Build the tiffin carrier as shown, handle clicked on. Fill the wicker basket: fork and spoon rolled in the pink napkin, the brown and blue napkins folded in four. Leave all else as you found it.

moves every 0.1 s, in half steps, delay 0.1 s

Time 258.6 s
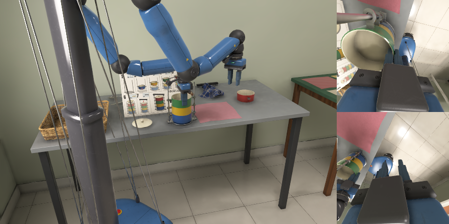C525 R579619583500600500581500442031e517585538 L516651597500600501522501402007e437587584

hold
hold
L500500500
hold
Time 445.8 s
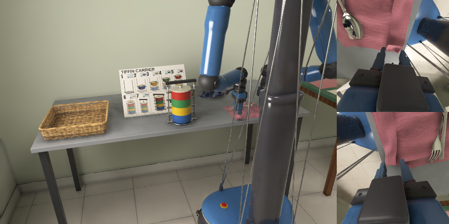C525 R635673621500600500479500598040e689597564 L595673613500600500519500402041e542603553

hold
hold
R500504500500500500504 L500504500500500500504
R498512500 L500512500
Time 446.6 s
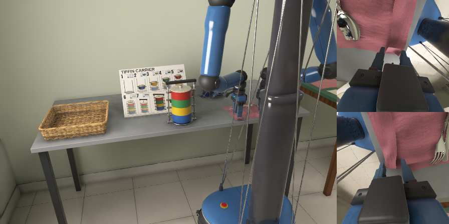C525 R635677621500600500480500598044e688598565 L594677613500600500520500402045e543603554

R498520502 L500520500
R500514500 L500514500
R500508500 L500508500
hold
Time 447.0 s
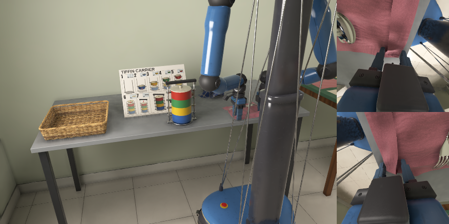C525 R634682621500600500480500598044e687599567 L594682613500600500520500402045e544604554

hold
hold
R500502502498500500492 L500502502500502500492
R500502504498500500485 L500502504500502500490
R499502506 L497502508500500500490
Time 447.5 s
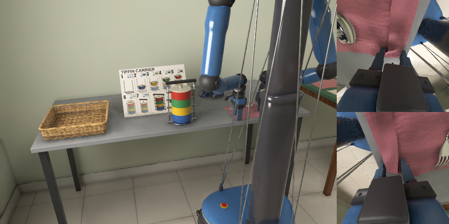C525 R634682622500600500480500598044e687599567 L594682613500600500519500402044e544604555

R499502508500500500490 L497502508500498500490
R499502508500500500492 L497502508500500500490
R497502510500500500490 L497502508500500500490
R497502510500500500490 L497502510500500500490
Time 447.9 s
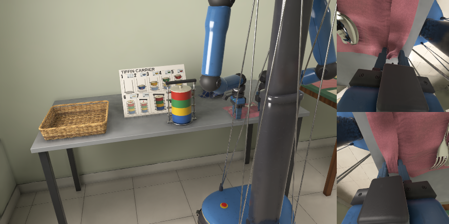C525 R634682623500600500480500598029e685599567 L594682615500600500520500402035e545604555

R497502510500500500490 L497502510
R499502508500500500490 L497502508500500502490
R499502508500500500490 L499502506500500502490
R499502508500500500490 L499502506500500500490
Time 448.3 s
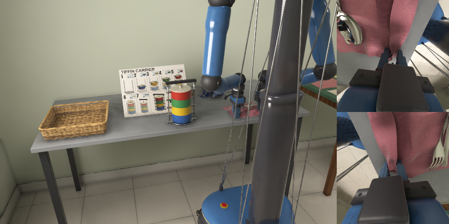C525 R633682625500600500480500598024e684600568 L594682617500600500520500402025e546604556

R497502506500500500490 L499502506
R500502504500500500494
R500502502500500502493 L500502502500500500493
R500502502500500502493 L500502502500500500492
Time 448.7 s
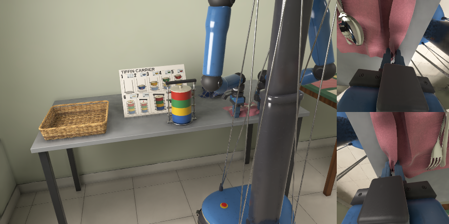C525 R633682626500600500480500598014e683600568 L594682618500600500520500402015e546604556

R500502500500500500493 L500502502500500500492
R500502500498500500495 L500502500500500500495
R500502500498500500495
R500502502500500500495
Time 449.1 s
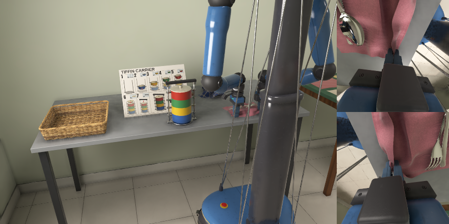C525 R633682626500600500480500598004e683600568 L594682618500600500520500402006e546604556

hold
R500502500
hold
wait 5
R500492502 L498490500
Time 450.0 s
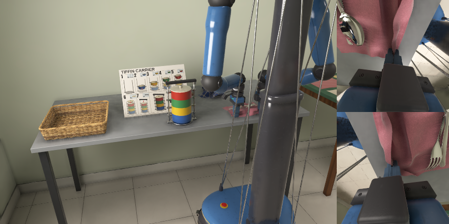C525 R633682626500600500480500598004e683600568 L594682618500600500520500402006e546604556

R500478502 L498478502
R501466506502500500500 L495466506
R503458512504500500500 L493458509504500500500
R504450520506500501500 L488450517506500503500
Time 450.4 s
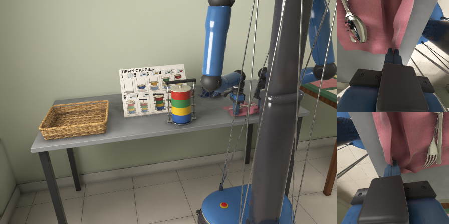C525 R633679626500600500480500598004e683600567 L593679618500600500520500402006e546604555

R503444530508502503500 L486446527508500503500
R500444540510502503500 L485446537510500503500
R498448546510500501500 L484448543510500503500
R496454550508498501500 L484452547508500503500
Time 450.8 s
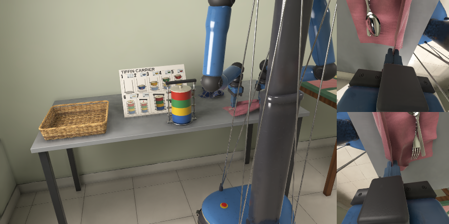C525 R634667631498600505480495598004e682600565 L591668623499600505520505402006e546604554

R494458550508500501500 L486458547508500503500
R494460544510500501500 L488460543510500503500
R495462536510500501500 L491462535510500503500
R494464526508500501500 L494464526508500501500
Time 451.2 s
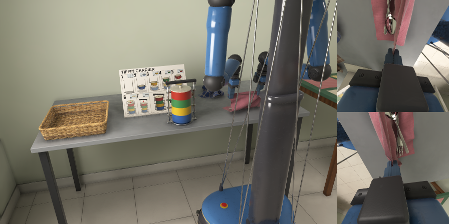C525 R633656643497599513480487597004e678601568 L587656634497599513519513403006e550605557

R496468518504500500500 L496468518506500501500
R499480510 L497480510
R500494504
hold
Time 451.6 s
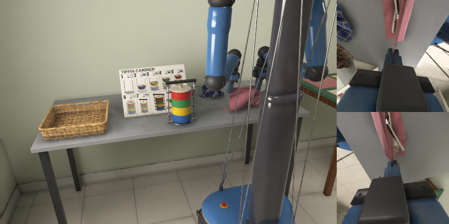C525 R632650647497599517480483597004e676602571 L586650638497598517519517403006e551605559

hold
hold
hold
hold
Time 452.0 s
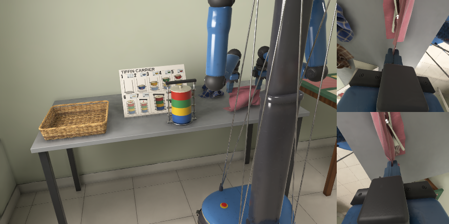C525 R632650648497599516480483597004e676602571 L586650638497598517519517403006e551605559

hold
hold
R500490502506502503500 L500490502504498500500
R500478504510502503500 L500478504508498503500
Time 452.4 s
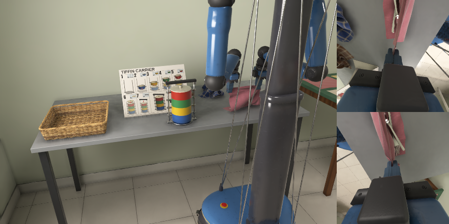C525 R632650647497599516480483597004e676602571 L586650638497598517519517403006e551605559

R501474506510500503500 L500474504508500503500
R501474506510500501500 L499474506508500501500
R499476506510500501500 L499476506510500501500
R497476506508500501500 L497476506510500503500
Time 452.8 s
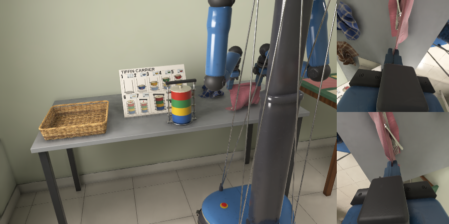C525 R632644649495597525481475595004e677602569 L586644640495597524520524405006e550605558

R500474504508500503500 L498476504510500503500
R500474502510500503500 L500474502508500501500
R502476500510500501500 L500474500508500501500
R502474500510500501500 L500474500510500503500
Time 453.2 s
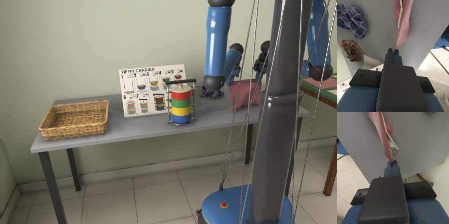C525 R631639649493595530482469593004e679601567 L586639640494595530519530407006e549605557

R500474498508500503500 L500474500510500503500
R500476498508500501500 L500476498508500503500
R500486500506500501500 L500486498
R500496500 L500496500502500500500
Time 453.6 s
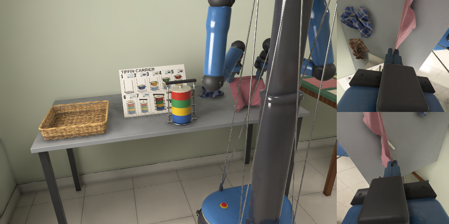C525 R632634649492593536482463591004e681600566 L586634640492593536519537409006e548604556

hold
hold
hold
hold
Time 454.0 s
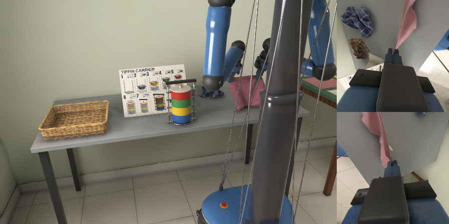C525 R631633649492593537482462591004e682600565 L586633640492593537519538409006e548604556

hold
hold
hold
hold
hold
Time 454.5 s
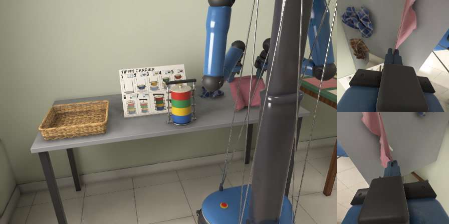C525 R631633649492593537482462591004e682600565 L586633640492593537519537409006e548604556

hold
hold
hold
hold
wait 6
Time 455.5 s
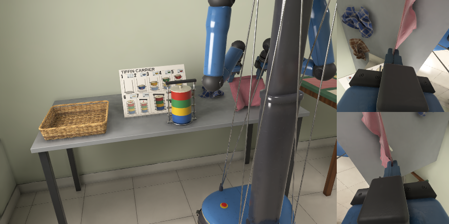C525 R631633649492593537482462591004e682600565 L586633640492593537519537409006e548604556

hold
hold
hold
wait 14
R500488500504500500500 L498488498504500500500
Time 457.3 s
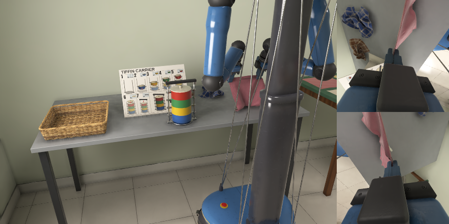C525 R631633649492593537482462591004e682600565 L586633640492593537519537409006e548604556

R500476502506500501500 L498476498508502501500
R500470500508500501500 L498472500510502501500
R500472500510500501500 L498472500508500503500
R502472500508500501500 L500472500506498503500
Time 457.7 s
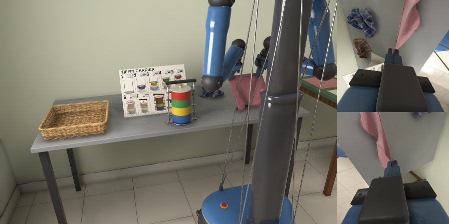C525 R631629649492591541482459589004e683599565 L586629640492591541518542411006e546604555

R502472500506502501500 L500472500506500501500
R500474500504502500500 L500474500506500501500
R500478500504500500500 L498478498
R500486500 L498486498502500500500
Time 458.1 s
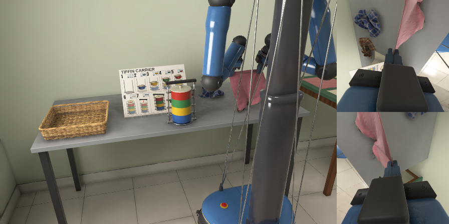C525 R631623649491589545483454587004e684599565 L586624640491589545518546413006e546604556

L500496500
hold
hold
hold
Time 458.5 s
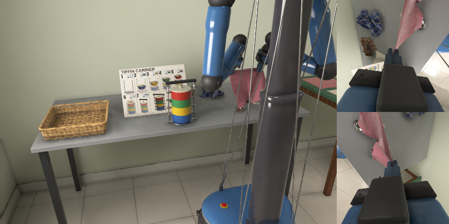C525 R631622649491588546483453587004e685599566 L586622640491588546518547413006e546604556

hold
hold
hold
hold
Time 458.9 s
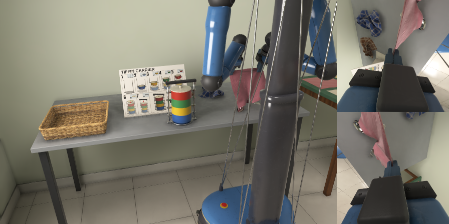C525 R631622649491588546483453587004e685599566 L586622640491588546518547413006e546604556

hold
hold
hold
hold
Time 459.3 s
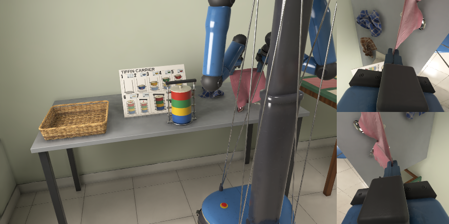C525 R631622649491588546483453587004e685599566 L586622640491588546518547413006e546604556

hold
hold
hold
hold
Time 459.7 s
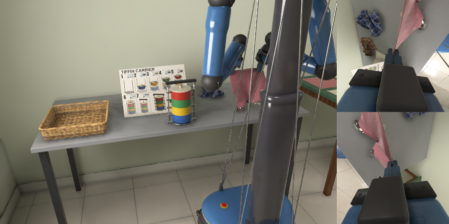C525 R631622649491588546483453587004e685599566 L586622640491588546518547413006e546604556

hold
hold
hold
hold
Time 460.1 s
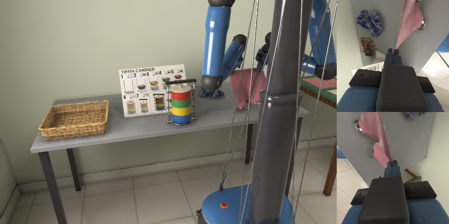C525 R631622649491588546483453587004e685599566 L586622640491588546518547413006e546604556

hold
hold
hold
hold
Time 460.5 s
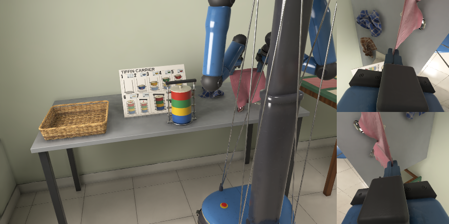C525 R631622649491588546483453587004e685599566 L586622640491588546518547413006e546604556

hold
hold
hold
hold
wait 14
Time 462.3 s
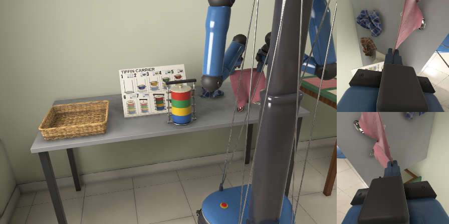C525 R631622649491588546483453587004e685599566 L586622640491588546518547413006e546604556

hold
hold
hold
hold
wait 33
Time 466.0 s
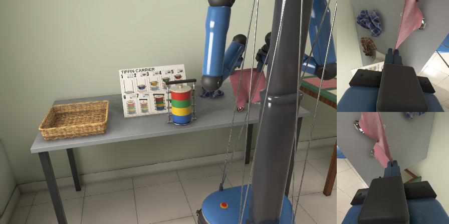C525 R631622649491588546483453587004e685599566 L586622640491588546518547413006e546604556

hold
hold
hold
hold
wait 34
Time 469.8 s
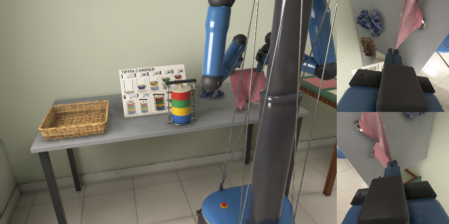C525 R631622649491588546483453587004e685599566 L586622640491588546518547413006e546604556

hold
hold
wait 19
R507496517 L505494516
R511492537500500502500 L509490537500500502500
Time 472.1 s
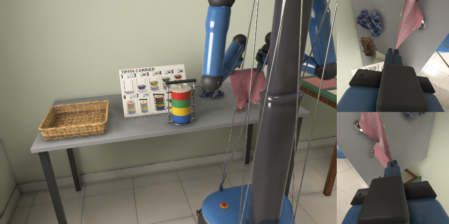C525 R632622650491588546483453587004e685599566 L586622640491588546517547413006e546604556

R521486558 L519484558
R534480573 L532480573
R545482582502500500500 L545482582502500500500
R555488585506500501500 L553488585506500501500
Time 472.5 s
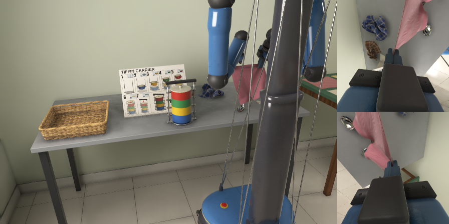C525 R636619661490588546483453587004e673602570 L590619651490588546517547413006e555606568

R561496580506500501500 L559494579506500501500
R562504572 L564502572506500501500
R559514559504500498500 L559514561
R552522549 L552524549
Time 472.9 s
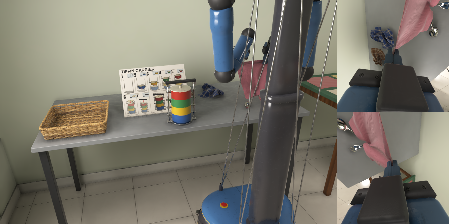C525 R650618680489587548483451585004e664605580 L604618671489587549517550415006e567604584

R541532536 L541534534
R528542523 L528544523
R513550513 L513552513
R503554510 L503556508
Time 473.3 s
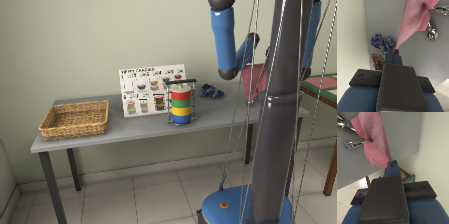C525 R658627687490587549483450585004e662606584 L612626678489586549517550415006e572602590

R497558512 L497562510
R494562520 L494564518
R493564530 L491566529
R493562538 L491566537
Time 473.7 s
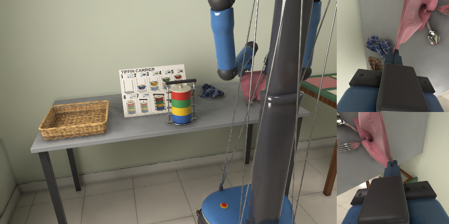C525 R657640691490586549483450585004e662605584 L612639682490586549517550415006e571603589

R492562545 L490566545
R489562553 L487564551
R487560557 L487562555
R487556559 L487560557
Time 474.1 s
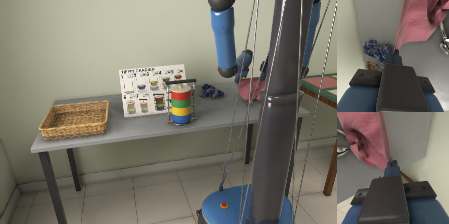C525 R656652700490587549483450585004e662606591 L610652691490586549517550415006e573601595

R489552561 L487556559
R489548561 L487552561
R487544559 L487548557
R487540553 L487544553
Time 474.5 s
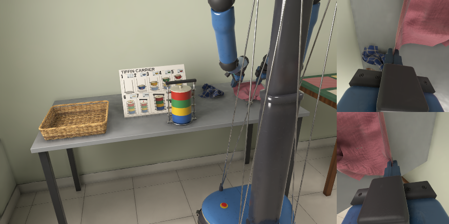C525 R653665713490587549483450585004e662605605 L607664704490586549517550415006e576596607

R490534545 L490536545
R493528538 L491530537
R496520528 L494524528
R496514520 L496516518
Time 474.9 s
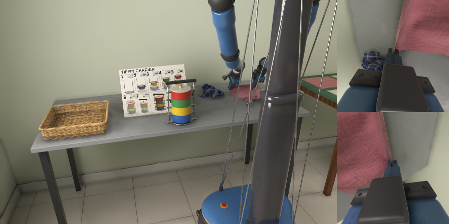C525 R651673725490587549483450585004e661602617 L605673716490586549517550415006e581586621

L497508508
R500500502
hold
hold
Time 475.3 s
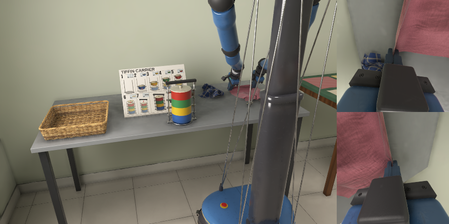C525 R650675726490586549483450585004e660601621 L604675717490586549517550415006e583581627

hold
R500500500500500502532 L500500500500500500529
hold
R502500500500500500500
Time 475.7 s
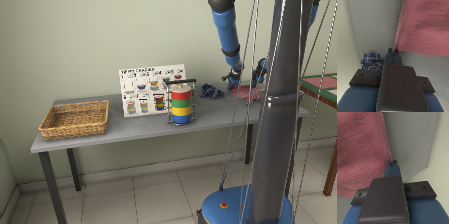C525 R650675726489586549483450585004e660601621 L604675717490586549517550415006e583581627

hold
hold
hold
hold
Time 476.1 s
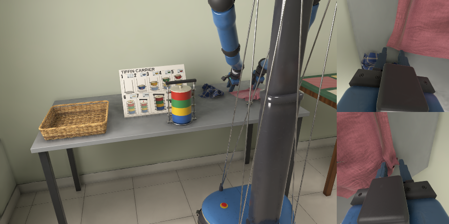C525 R650675726490586549483450585036e661601621 L604675717490586549517550415035e583581627

hold
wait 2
R500496498 L500498498
R501484494 L501484494
R501466486 L503468488
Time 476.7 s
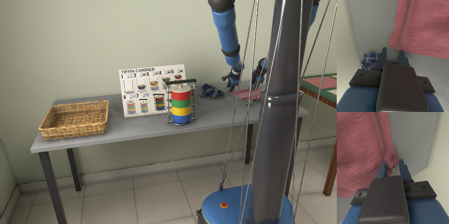C525 R650674726490586549483450585036e661601621 L604674717490586549517550415035e582581627

R504448476 L504450478
R507436466498502500505 L505438468500500500506
R512440453494506499500 L508442455496496498500
R517454439488510501500 L511452445492490495500
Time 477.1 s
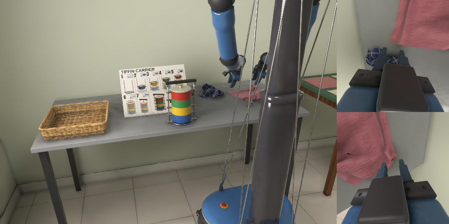C525 R652663720490587548484451585036e661603614 L605663712490587549517550415035e578591615

R520472429482514500500 L512468437486484495500
R523486422478518500500 L512484431483480492500
R523492418474520500500 L513492425481480490500
R523494416474520500500 L511494421481478490500
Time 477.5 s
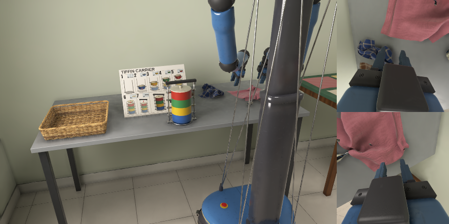C525 R656657704495593537494463593041e662605604 L608657697490592538530540413041e576596606

R524494414474520502500 L513494421481478490500
R524494412474522502500 L513496421481478490500
R524494414474522500500 L513496421479478490500
R523494416474520500500 L513496419479478490500
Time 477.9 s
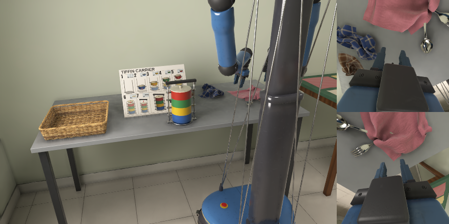C525 R661655686498598519510481598041e662606596 L611656680492597523547525415041e574599599

R523496422478518500500 L515494421481478490500
R518496433480516500500 L515494423481478490500
R513496449484512501500 L512494429483480492500
R509498465488508499500 L511496441485484493500
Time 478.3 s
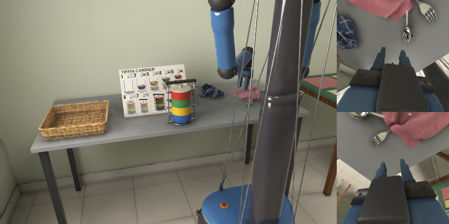C525 R665654671499600505521495598041e662606589 L613654665496599510560511420041e572602592

R506498482494504499500 L508498455486488495500
L507498470490490495500
L503498484
hold
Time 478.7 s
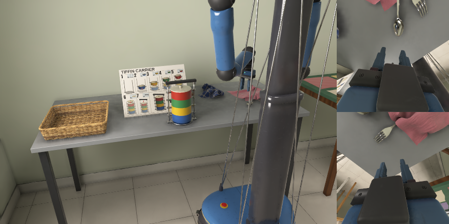C525 R666654666500600500525500597041e662606587 L615654654500600500568500427041e570603589

L500500500
hold
R500502502 L502500502500500500479
R499506510500494500500 L509508509500496500500
R498512518500488500500 L519518518500492500500
